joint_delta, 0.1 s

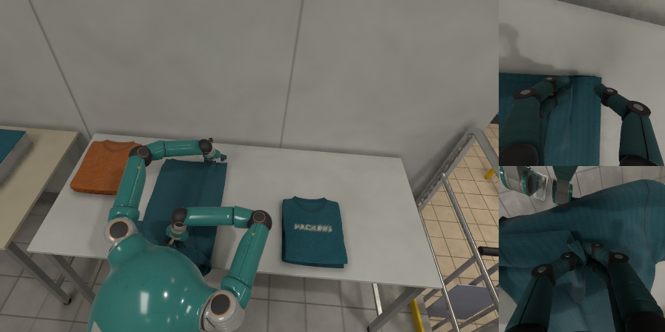R joints 123 18 -78 115 93 -73 16, 238 153 55, -11 19 -98, -28 93 22, 0, tips 0 -7 146, 12 5 148, -12 5 147. L joints 125 64 -110 73 -92 50 -16, 734 312 61, 49 11 -87, 49 -85 17, 36, tips 0 27 145, 12 -26 147, -12 -26 147. Torso joints 375. Base. Camera -170 -452 1332, 57 35 -74, 56 -83 4

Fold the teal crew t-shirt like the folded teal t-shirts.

R459547523534491540480500t500531479i500473484m500476486 L500500500500500500500499t500500500i500500500m500500500 B500500500
